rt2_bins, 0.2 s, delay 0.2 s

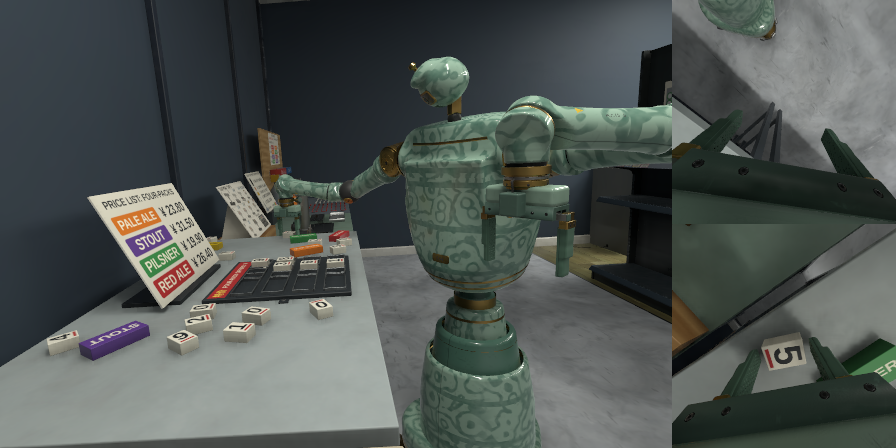R 262 -751 871, -1 -1 -100, -59 80 0, 68. L 401 387 1003, 0 -1 -100, 0 100 -1, 110. Base. Camera 968 714 1188, -54 -83 -18, -83 55 -7

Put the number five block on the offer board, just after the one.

0 128 128 128 128 128 128 174 128 128 128 128 128 128 0 128 128 128
